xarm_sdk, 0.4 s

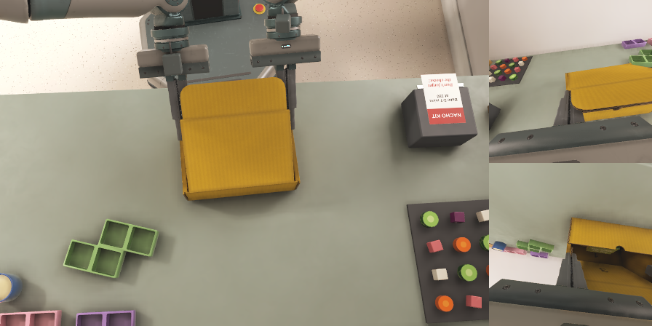R 623 -97 100, 81 -5 -59, 6 100 0, 2. L 635 111 102, 81 -5 -58, -6 -100 0, 2. Base. Camera 923 -28 899, -26 5 -96, 16 99 1
right.set_servo_cartesian([622.8, -97.4, 99.6, 179.9, 53.7, 176.5])
right.set_gripper_position(12)
left.set_servo_cartesian([634.8, 111.4, 101.9, -179.8, -54.6, -3.6])
left.set_gripper_position(12)
base.move(0.0, 0.0, 0.0)

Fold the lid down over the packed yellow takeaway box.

right.set_servo_cartesian([623.9, -89.7, 96.6, 179.7, 54.3, 176.5])
right.set_gripper_position(0)
left.set_servo_cartesian([637.4, 118.9, 97.2, -180.0, -54.4, -3.2])
left.set_gripper_position(2)
base.move(-0.1, 0.0, 0.0)
